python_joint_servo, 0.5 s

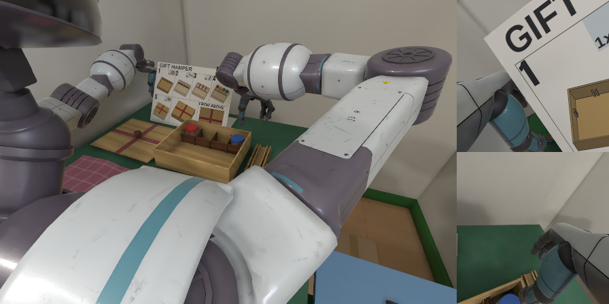R joints 138 34 -106 102 -117 92 -63, 822 -138 947, 8 4 -100, 67 -74 2, 76, tips 21 10 154, 30 106 155, 6 106 154. L joints 108 26 -30 33 41 -65 -8, 1069 462 899, 1 1 -100, -100 0 -1, 75, tips 21 -10 153, 30 -106 155, 6 -106 154. Torso joints 339. Base. Camera 28 -269 1376, 77 23 -60, 29 -96 1
right.servo_j([2.404, 0.601, -1.856, 1.775, -2.035, 1.605, -1.100])
right.gripper.move(0.076)
right.move_thumb(0.021, 0.010, 0.154)
right.move_index(0.030, 0.106, 0.155)
right.move_middle(0.006, 0.106, 0.154)
left.servo_j([1.880, 0.451, -0.526, 0.568, 0.717, -1.133, -0.144])
left.gripper.move(0.075)
left.move_thumb(0.021, -0.010, 0.153)
left.move_index(0.030, -0.106, 0.155)
left.move_middle(0.006, -0.106, 0.154)
torso.move(0.339)
base.move(0.000, 0.000, 0.000)

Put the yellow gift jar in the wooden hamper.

right.servo_j([2.422, 0.782, -1.883, 1.773, -2.071, 1.510, -1.338])
right.move_thumb(0.021, 0.009, 0.154)
right.move_middle(0.006, 0.106, 0.155)
left.servo_j([1.881, 0.451, -0.526, 0.570, 0.717, -1.134, -0.143])
left.move_thumb(0.021, -0.011, 0.153)
left.move_index(0.030, -0.105, 0.155)
torso.move(0.338)
